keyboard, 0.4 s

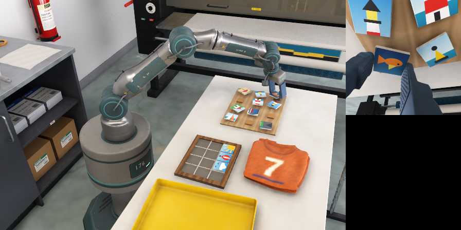R 443 865 1400, 24 92 30, -61 -10 78, 46. Base. Camera 915, -2 58 82, 100 4 0

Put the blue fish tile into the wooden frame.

> a57 r23 s58 k4 e7 l4 x4
